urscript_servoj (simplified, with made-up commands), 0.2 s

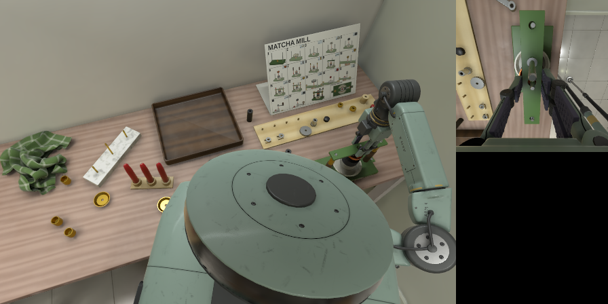R joints 100 108 -71 108 -66 102 77, 546 -293 155, 0 0 -100, -90 -43 0, 32. Torso joints 612. Base. Camera 10 53 941, 50 8 -86, 14 -99 -1
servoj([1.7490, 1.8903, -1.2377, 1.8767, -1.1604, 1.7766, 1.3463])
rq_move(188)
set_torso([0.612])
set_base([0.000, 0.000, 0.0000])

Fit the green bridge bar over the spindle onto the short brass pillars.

servoj([1.7510, 1.8863, -1.2414, 1.8826, -1.1651, 1.7712, 1.3482])
rq_move(205)
